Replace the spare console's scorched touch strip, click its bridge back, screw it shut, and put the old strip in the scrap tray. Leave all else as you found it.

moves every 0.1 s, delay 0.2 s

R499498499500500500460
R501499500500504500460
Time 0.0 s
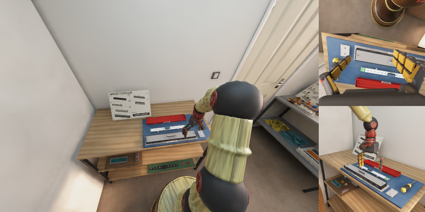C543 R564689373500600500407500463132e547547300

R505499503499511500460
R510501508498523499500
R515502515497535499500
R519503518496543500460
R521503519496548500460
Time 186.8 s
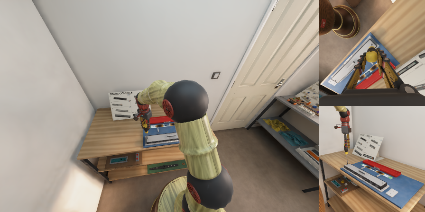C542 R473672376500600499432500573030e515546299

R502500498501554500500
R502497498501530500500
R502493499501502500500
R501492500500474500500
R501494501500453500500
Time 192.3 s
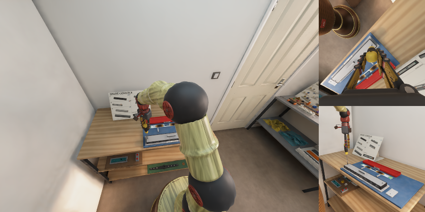C543 R473672376500600500432500573030e516547298

R502500497501554500500
R502497498501531500500
R502493500500502500500
R501492501500473500500
R501495501500453500500
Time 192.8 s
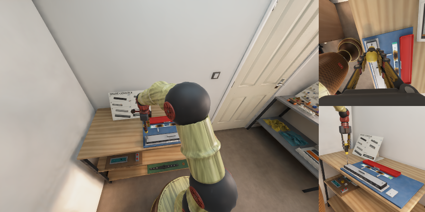C543 R473672375500600500505500600030e516546297

R501498500500445500500
R500498501500444500500
R500498501500444500500
R500498500499443500500
R500498499499443501500
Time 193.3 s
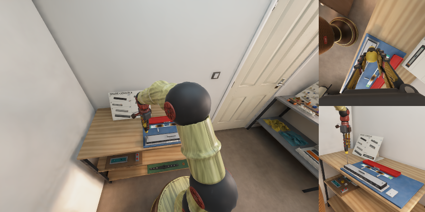C543 R473670376500600500425500566030e516546297

R500498500500443501500
R500499499500443500500
R499498498500443500500
R499498498500443500500
R500498499500443501500
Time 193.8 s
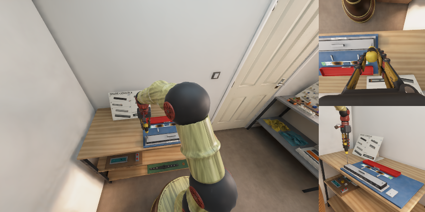C543 R472671375500600500406500465030e516546297

R501498498500443501500
R501498498500444500500
R501498497500444500500
R501498497500443500500
R502498498500443500500
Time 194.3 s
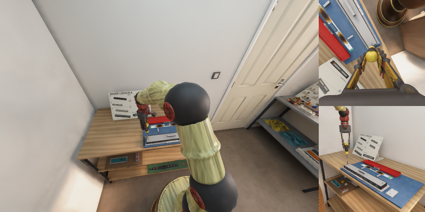C543 R471671375500600500485500401030e516546297

R503498498500443500500
R503498498500443500500
R503498498500443501500
R503498498499443500500
R503498499500447500500
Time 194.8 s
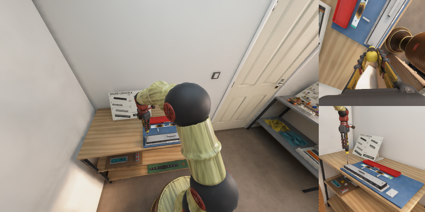C543 R472670374500600500580500440030e516546296

R502499500500467500500
R502499499500488500500
hold
hold
R502502499
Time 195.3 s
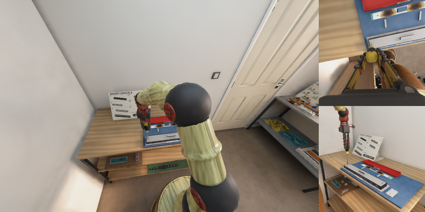C543 R472671374501600500600499498030e516546296

R502506499500504500500
R501505499500524500500
R500502499500546500500
R500501500500556500500
R500501500500558500500
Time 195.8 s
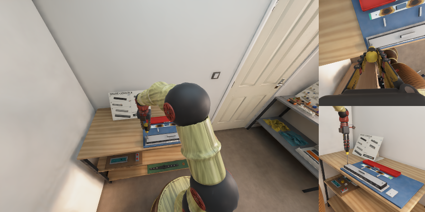C543 R472672374500600500599500483030e516546297

R500501501500558500500
R500501501500558500500
R501501501500559500500
R501501501500559500500
R502501501501558500500
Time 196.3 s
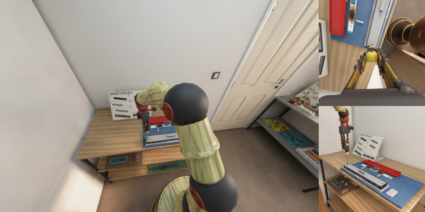C543 R471672375500600500522500403030e515547298

R502501501501558500500
R502501501501559500500
R503501501501559500500
R503501500501558501500
R503501500501558501500
